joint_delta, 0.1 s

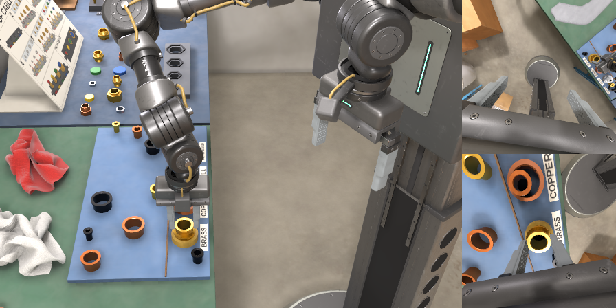R joints 78 30 -115 107 -63 -19 -71, 427 -220 63, 0 0 -100, -83 55 0, 41. L joints 133 23 -96 131 -70 36 -158, 362 135 465, 0 0 -100, 0 -100 0, 110. Torso joints 905. Camera 895 547 1020, -47 -60 -65, -80 60 2

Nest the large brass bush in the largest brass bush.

R493497498492505496494490
